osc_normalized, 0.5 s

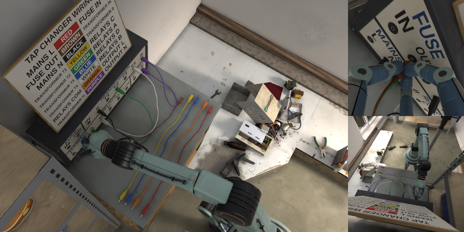R 697 63 145, 76 0 -65, 32 -87 38, 5, tips 0 -13 145, 4 2 142, -11 7 145. Base. Camera 298 244 1246, 16 -36 -92, -84 -54 7

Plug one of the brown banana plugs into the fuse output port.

[0.034, 0.001, -0.005, 0.006, 0.015, 0.014, 0.90, 0.000, 0.077, -0.046, -0.098, -0.063, -0.076, 0.094, -0.054, -0.071, 0.000, 0.000, 0.000]
